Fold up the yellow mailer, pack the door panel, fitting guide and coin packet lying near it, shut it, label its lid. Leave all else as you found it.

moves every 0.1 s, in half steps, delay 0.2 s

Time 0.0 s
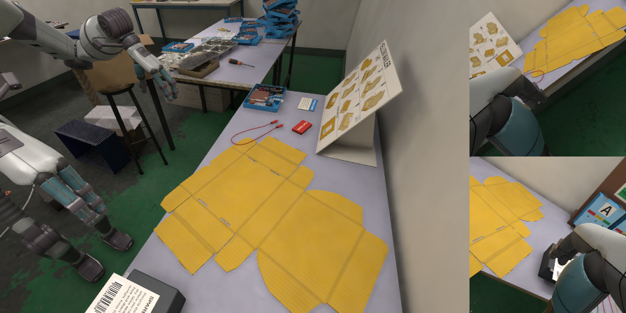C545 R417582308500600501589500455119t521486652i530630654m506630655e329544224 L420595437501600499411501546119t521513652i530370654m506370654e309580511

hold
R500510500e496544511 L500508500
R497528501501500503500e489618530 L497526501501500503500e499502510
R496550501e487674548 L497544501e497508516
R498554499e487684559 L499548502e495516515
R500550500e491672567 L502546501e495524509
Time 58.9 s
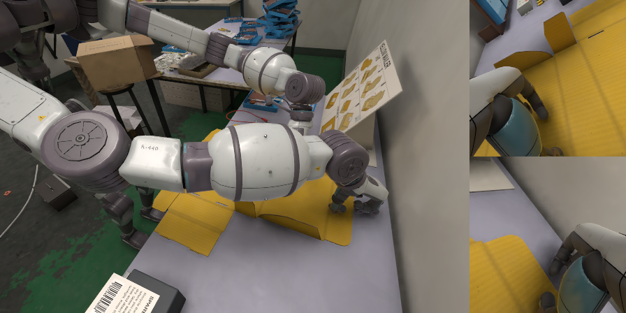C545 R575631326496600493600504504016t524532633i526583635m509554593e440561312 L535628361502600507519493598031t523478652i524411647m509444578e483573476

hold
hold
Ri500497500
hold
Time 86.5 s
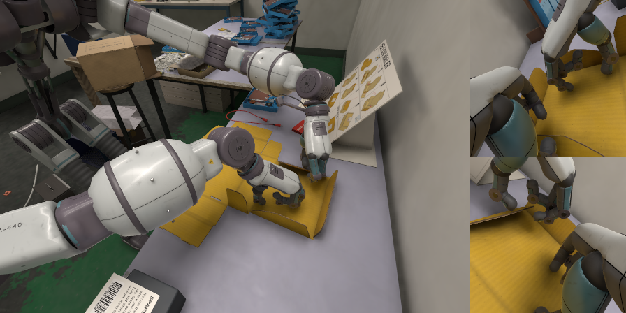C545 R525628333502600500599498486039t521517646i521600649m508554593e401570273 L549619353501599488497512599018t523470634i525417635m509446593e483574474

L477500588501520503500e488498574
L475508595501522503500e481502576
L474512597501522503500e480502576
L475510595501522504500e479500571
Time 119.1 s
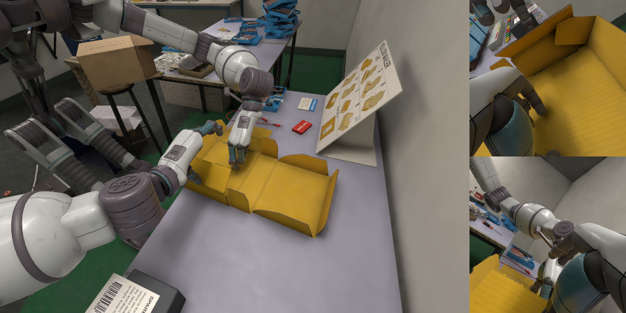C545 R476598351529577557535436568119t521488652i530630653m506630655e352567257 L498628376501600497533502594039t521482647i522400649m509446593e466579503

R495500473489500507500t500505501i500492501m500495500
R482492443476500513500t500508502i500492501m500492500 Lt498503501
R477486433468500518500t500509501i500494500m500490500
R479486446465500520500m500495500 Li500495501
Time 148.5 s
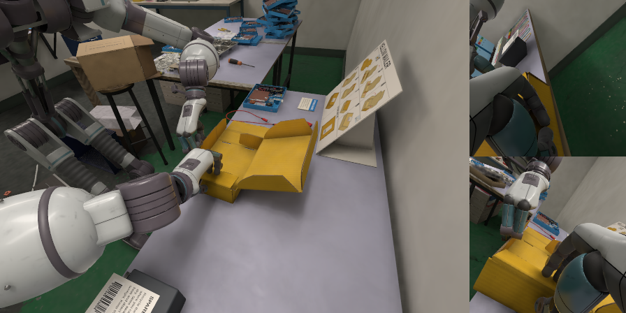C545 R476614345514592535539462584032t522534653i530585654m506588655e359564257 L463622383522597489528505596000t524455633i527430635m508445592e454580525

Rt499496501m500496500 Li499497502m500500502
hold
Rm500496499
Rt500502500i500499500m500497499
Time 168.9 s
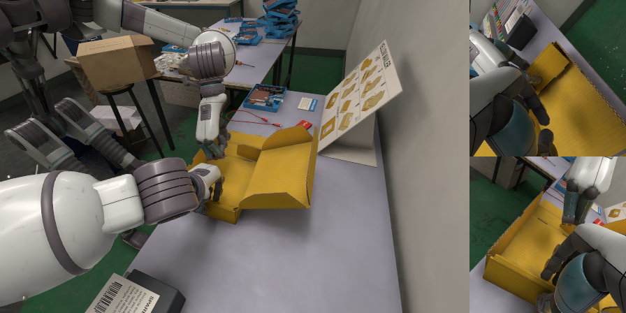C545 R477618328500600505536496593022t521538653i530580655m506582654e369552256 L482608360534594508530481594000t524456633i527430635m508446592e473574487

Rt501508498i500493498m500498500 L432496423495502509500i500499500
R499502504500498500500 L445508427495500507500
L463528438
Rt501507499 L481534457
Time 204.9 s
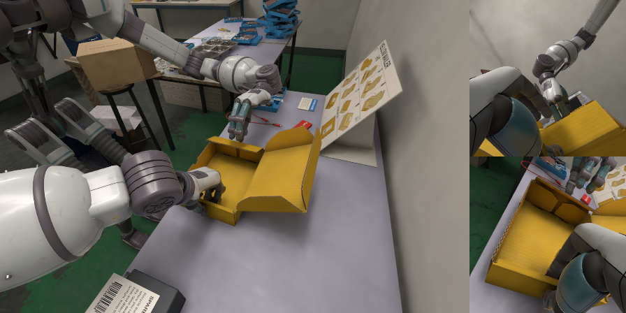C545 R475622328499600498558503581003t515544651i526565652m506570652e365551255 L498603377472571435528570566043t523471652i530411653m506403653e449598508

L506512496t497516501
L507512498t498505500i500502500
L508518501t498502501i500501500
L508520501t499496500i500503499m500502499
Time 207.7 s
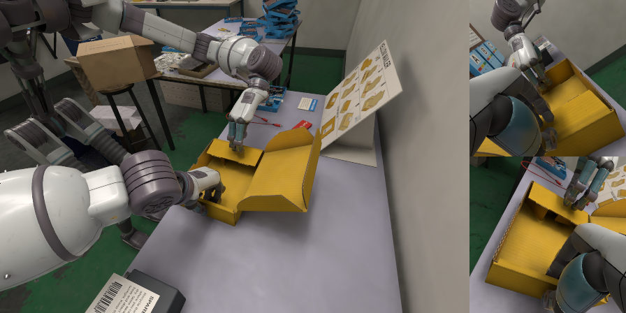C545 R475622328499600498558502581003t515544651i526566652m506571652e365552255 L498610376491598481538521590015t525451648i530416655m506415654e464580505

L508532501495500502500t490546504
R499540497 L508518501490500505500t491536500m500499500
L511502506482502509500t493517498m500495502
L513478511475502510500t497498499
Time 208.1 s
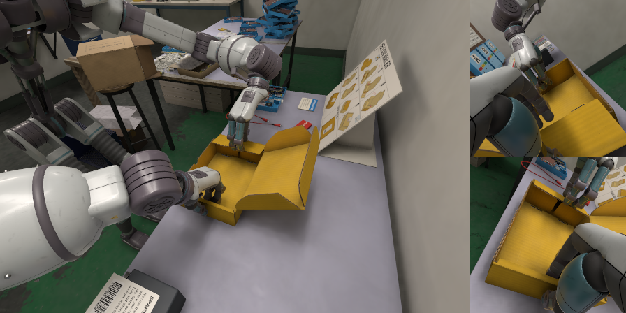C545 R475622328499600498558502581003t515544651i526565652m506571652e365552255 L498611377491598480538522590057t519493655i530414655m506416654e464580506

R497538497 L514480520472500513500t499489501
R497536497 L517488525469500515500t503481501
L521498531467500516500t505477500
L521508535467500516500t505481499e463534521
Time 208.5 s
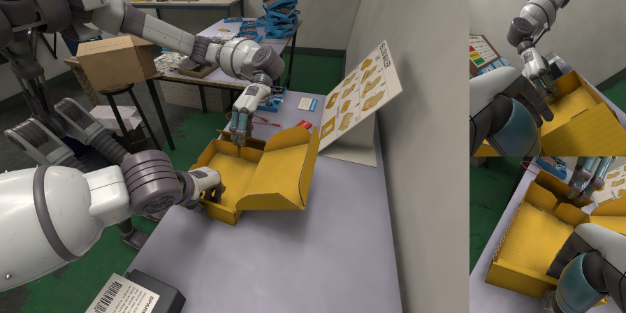C545 R475622328499600498558502581003t515544651i526565652m506571652e365551255 L500606380485592464536539585059t515493654i530414655m506413655e460584509

L526518545467500516500m500501500e461536520
L527528554469500515500e461536514
L525540549479500512500t501498500e469530508
L521542535
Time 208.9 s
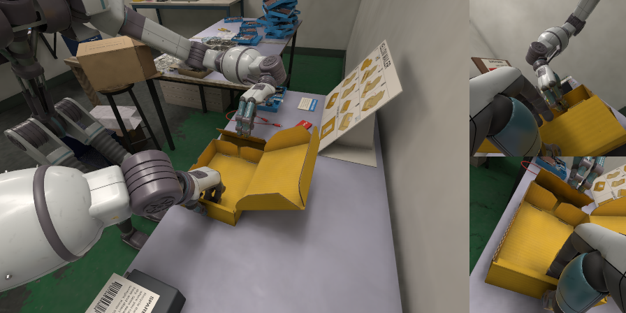C545 R475622328499600498558502581003t515544651i526565652m506571652e365551255 L504607388476579443531562572038t521472653i530414655m506413655e452591514

L513532517
hold
hold
hold
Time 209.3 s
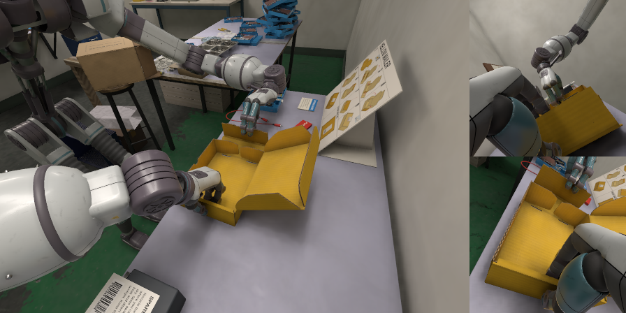C545 R475622328499600498558502581003t515544651i526565652m506571652e365551255 L506613395473574438529568568036t521471653i530414655m506414655e448595515

L505468498507500498500
L506436502512500496500
L517436525513500494500
L527472550510500495500e511460534
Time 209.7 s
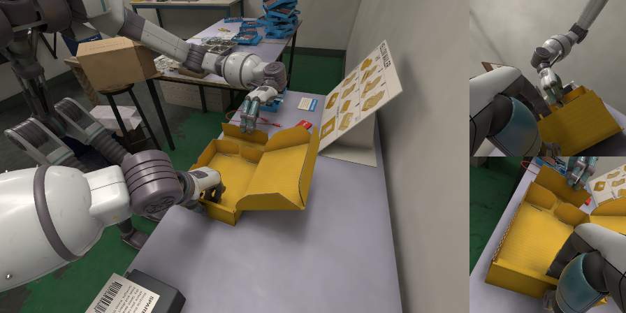C545 R475622328499600498558503581003t515544651i526565652m506571652e365551255 L507608395474576440530565570036t521471653i530414655m506414655e449594516

L528514552
L521546537502500501500
L509576512499500504500
L504580495497500503500
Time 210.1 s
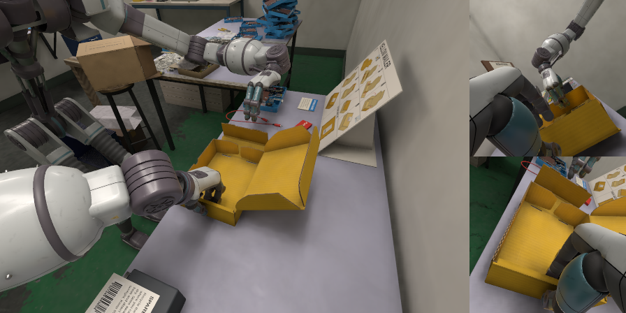C545 R475622328499600498558503581003t515544651i526565652m506571652e365551255 L510606405477580445532560573036t521470653i530414655m506414655e450587522

L499560491
L502524494
hold
hold
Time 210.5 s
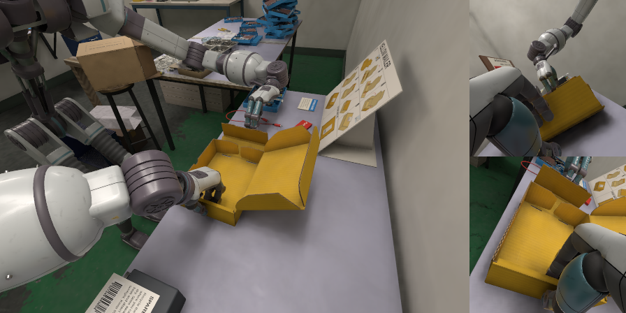C545 R475622328499600498558502581003t515544651i526565652m506571652e365551255 L510616404476578443531562572036t521470653i530414655m506414655e448592519

L493496472495500502500e502504494
L481488447490500505500
L475484434489500507500
L476486436490500505500
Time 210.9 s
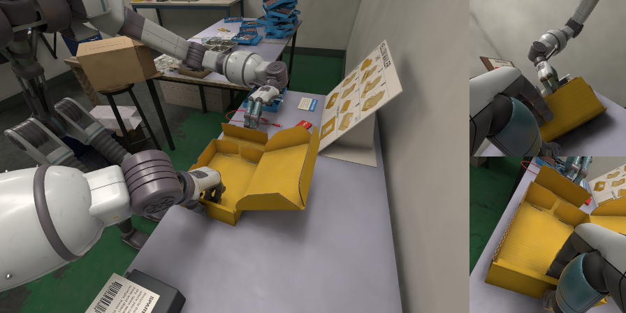C545 R475622328499600498558503581003t515544651i526565652m506571652e365551255 L508615399474576440530565570036t521470653i530414655m506414655e448593517

L477490439492500506500
L478494441492500504500
L480496444497500501500e503508480
L482500449503500499500t500499500
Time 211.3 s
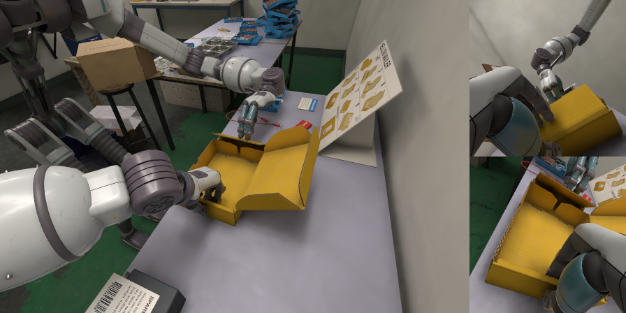C545 R475622328499600498558503581003t515544651i526565652m506571652e365551255 L503611387472571436528570566036t521470653i530414655m506414655e448598511

L487502459515500493500
L492506469527500488500t500498500i500501500
L497506480533498484500
L499510485533498484500
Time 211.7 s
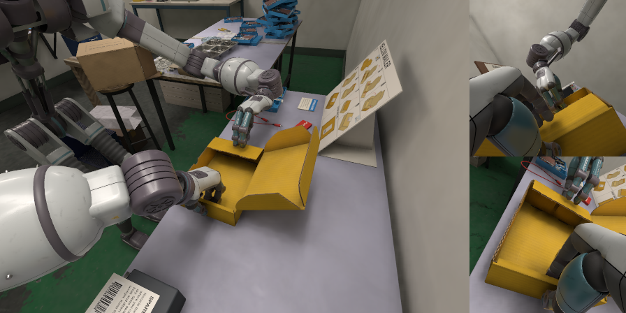C545 R475622328499600498558503581003t515544651i526565652m506571652e365551255 L500611379474577441531564570036t521470653i530414655m506414655e450597509

L500514489535500485500
L501514490535500485500i500501500m500502500e539452493
L501516492536500483500t500499500
L503518492533500484500
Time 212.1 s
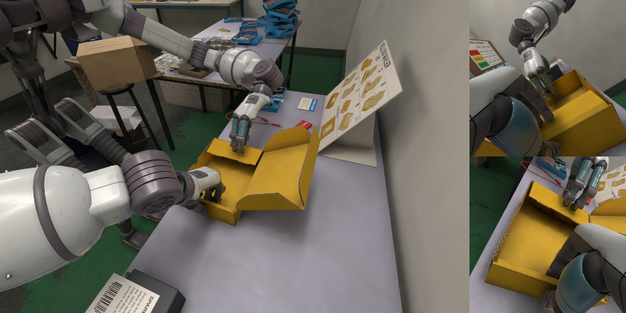C545 R475622328499600498558502581003t515544651i526565652m506571652e365551255 L499613377484591463536541584034t521469653i530415655m506414654e457589509

L502514494522500491500t500498500
hold
hold
Lt500499499
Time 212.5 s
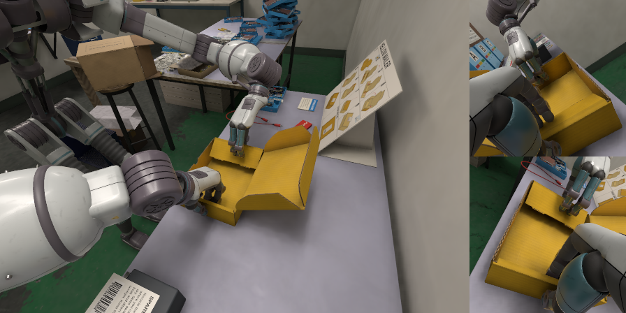C545 R475622328499600498558502581003t515544651i526565652m506571652e365551255 L499616377492598481538521590032t522468654i529416655m506416654e463581506

hold
L502508494503500499500t500499500i500503500
L501516492510500497500t500501500i500505500
L500522489515500495500i500505500
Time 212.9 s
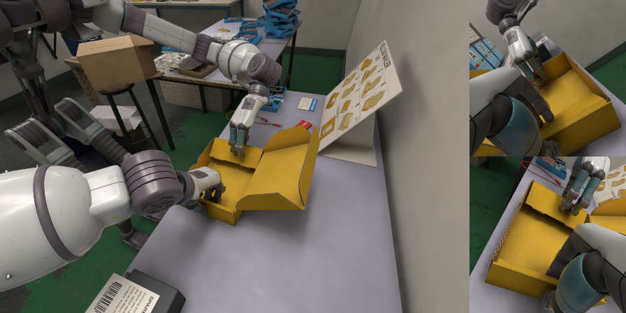C545 R475622328499600498558502581003t515544651i526565652m506571652e365551255 L499616377492598481538521590032t522468653i529416655m506416654e463581506

L501524490517500493500t500494499i500502499m500502499
L502522494515500495500t501492498
L503520497512500496500t500491499
L504522499512500496500i500502500m500501500
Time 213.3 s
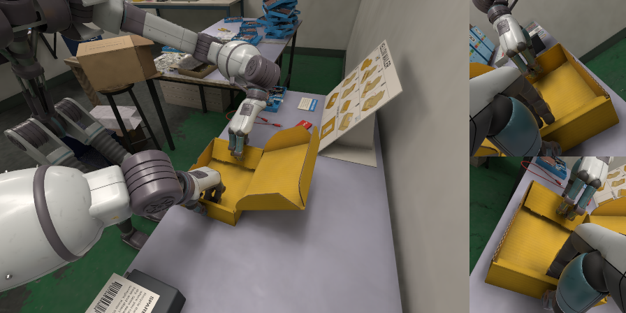C545 R475622328499600498558502581003t515544651i526565652m506571652e365551255 L499619376496599491539510592028t522468653i529421654m506417654e465580504

L504522499510502495500i500503499m500501500
L506522502508500496500t501495499i500505499m500502500
L506518502505500498500t501494498i500505499m500503499
L506512502t501493499m500503500
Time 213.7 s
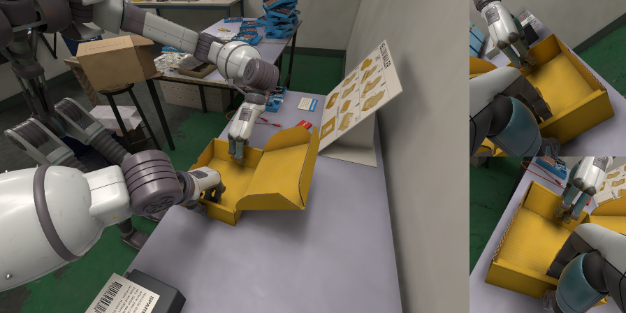C545 R475622328499600498558502581003t515544651i526565652m506571652e365551255 L499623377499600498540502592022t521463653i529422653m506418654e467579501

L504510501t501493499i500505500m500502500
Lt501492498i500506499m500502500
Lt501490497i500508498m500504499
Lt501489497i500509498
Rt506519494i502490496m500497499 Lt501488497
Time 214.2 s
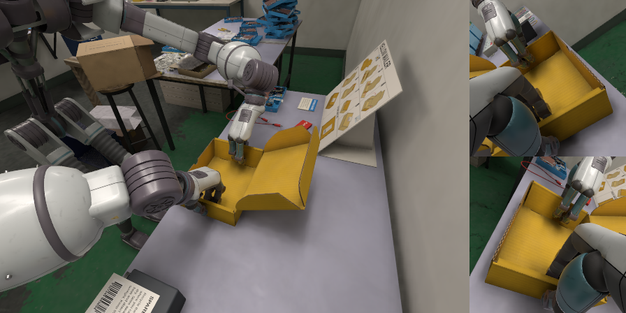C545 R475622328499600498558502581003t515544651i526565652m506571652e365551255 L499623378500600499539501592018t522461652i530423654m506421654e467578501

Rt500502500i500499500m500499500 L504510499502500501500i500509498m500504499
Rt500499500i500501500m500501500 Lt501487496i500510497
R499530497 Lt501486496
Rt501500500m500501500 Lt501485495i500511496m500504498
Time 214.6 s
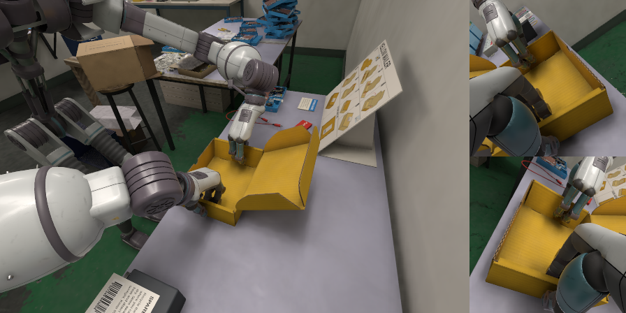C545 R475624328498600498558503582006t514543652i526567653m506571652e365552255 L499623377500600500539500592017t522461652i530424654m506422654e467578501

Rt501499500i499500500m500501500 L503510503t501484495
Rt501496500i499504500m500504500
Rt504491501i500512501m500510501 Lt501482495i499511497m500504499
Rt504493501i503515501m500510502
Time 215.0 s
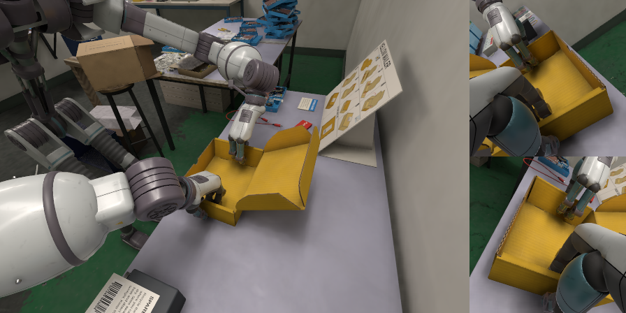C545 R475626328498600498558503582009t515542652i525569653m506573652e365553255 L499623377500600500539500592016t522460652i530425653m506423653e467578501

Rt504496501m500505502 Lt501481494i499513496m501505498
Ri504503501
Lt502479493i500514496m500506498
Rt501500500
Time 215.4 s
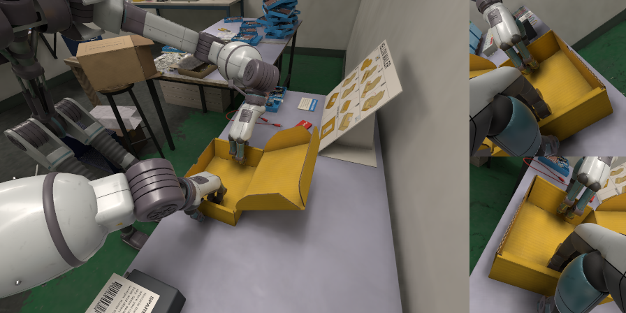C545 R475626327497600498558503582029t520534653i528583654m506583654e365553255 L499623378500600500539500592015t522460652i529425654m506423653e467578501

Lt502478492i500514495m500506498
R502482501t501496500i500503500m500503500
R504440499t501493500i500507500m500507500e501468492 Lt502476491i499515494m501506497
R504410506498498499500t500490500i500510500m500510500
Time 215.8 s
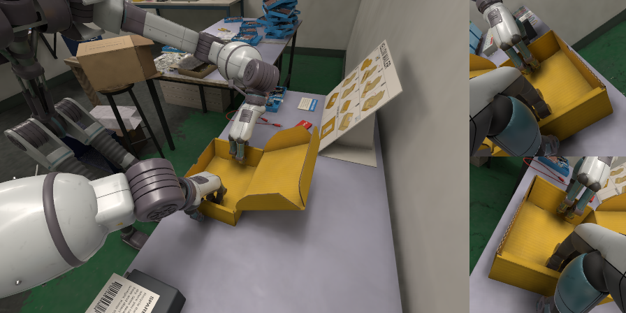C545 R475625327497600498558503582029t521533653i530583654m506583654e365552255 L499623378500600500539500592014t522459652i530426653m506424653e467578501

R503406522495496496500t500489500i500511500m500511500 Lt502475490i499515494m500506497
R498426546492490493500t500489500i500511500m500511500
R497444573488482485500t500489500i500510500m500510500 Lt502474490i500516494
R494458594483476481500i500507500e539484510
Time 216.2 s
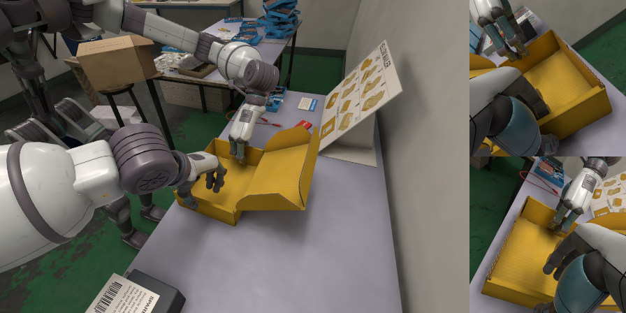C545 R475608331500600496556503583052t521522653i530595654m506595654e366546254 L500624378500600500539500592011t522458651i529427653m506425652e467578501

R494464602482476479500e552484516 Lt503474489i500516494m500506497
R494470583484480484500 Lt503471489i500518494m500509497
R497486544493488491500 Lt503471489i500519493
hold
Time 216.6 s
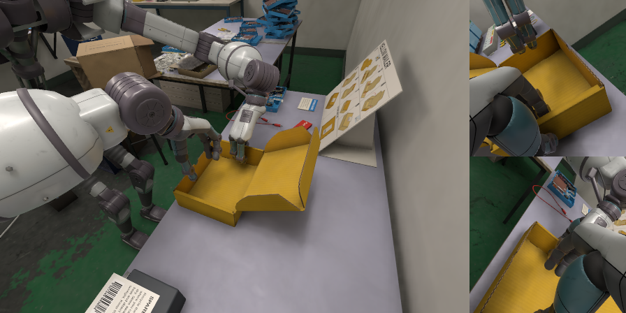C545 R474599349515598485543507590069t521513653i530603654m506603654e373542256 L500624378500600500539500592009t522456651i530428652m506426652e467578501

Lt503474489i499519493m501508497
hold
hold
hold
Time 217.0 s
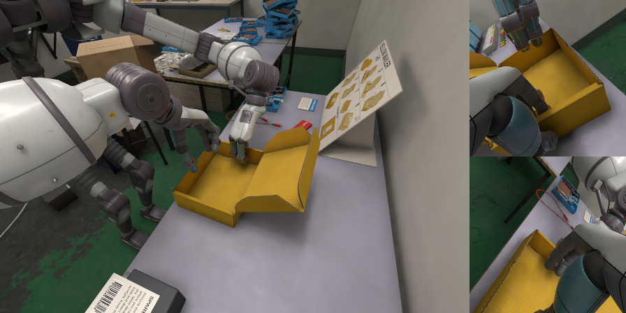C545 R473598352518597484540508591070t521513653i530603654m506603654e376542257 L500624378500600500539500592003t522453651i531430653m506429652e467578501

Rt500497501i499503501m500496499
Rt500490501i497512501m500475488
Rt500481501i494520500m501458466
Rt500479498i493519498m502461448
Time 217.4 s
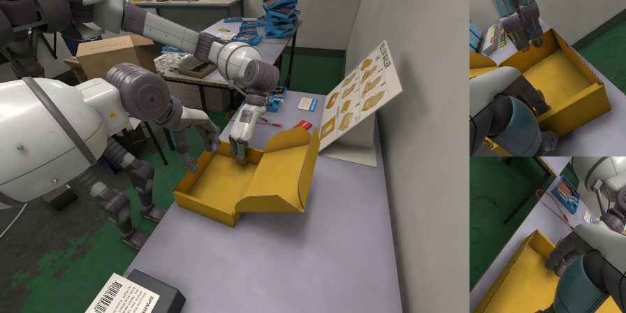C545 R473598352518597484540508591072t521508654i529609655m506593651e376542257 L500624378500600500539500592004t522454651i531431653m506429652e467578501

Rt500485498i495512497m502479459
Rt501492498i498505498
Rm501498492
Rm500500494
